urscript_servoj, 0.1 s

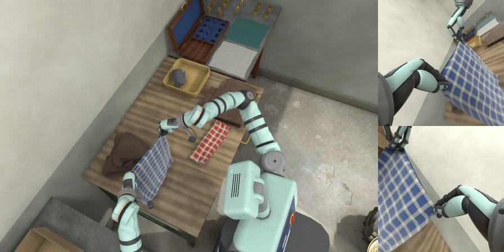R joints 114 70 -53 107 97 -84 71, 593 -115 1133, 36 15 -92, 86 34 39, 0, tips 17 37 104, 19 47 107, 4 29 100. L joints 100 64 -34 93 119 -81 27, 595 110 1134, 24 -30 -92, -56 74 -38, 0, tips 11 -34 105, 18 -38 104, 4 -41 107. Torso joints 120. Base. Camera 196 309 2148, 26 -43 -86, -89 -45 -5
servoj([1.9882, 1.2302, -0.9328, 1.8652, 1.7002, -1.4626, 1.2458]) # right
rq_move(255) # right
set_thumb([0.017, 0.037, 0.104]) # right
set_index([0.019, 0.047, 0.107]) # right
set_middle([0.004, 0.029, 0.100]) # right
servoj([1.7404, 1.1130, -0.5939, 1.6263, 2.0748, -1.4109, 0.4625]) # left
rq_move(255) # left
set_thumb([0.011, -0.034, 0.105]) # left
set_index([0.018, -0.038, 0.104]) # left
set_middle([0.004, -0.041, 0.107]) # left
set_torso([0.120])
set_base([0.000, 0.000, 0.0000])

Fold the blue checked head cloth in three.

servoj([1.9137, 1.2059, -0.9343, 1.8416, 1.6630, -1.4315, 1.2159]) # right
set_thumb([0.017, 0.067, 0.085]) # right
set_index([0.015, 0.018, 0.092]) # right
set_middle([0.004, 0.028, 0.099]) # right
servoj([1.6837, 1.0904, -0.6080, 1.5957, 2.0541, -1.3806, 0.4194]) # left
set_thumb([0.017, -0.068, 0.085]) # left
set_index([0.014, -0.018, 0.091]) # left
set_middle([0.005, -0.027, 0.098]) # left
set_torso([0.144])
set_base([0.000, 0.000, 0.0001])
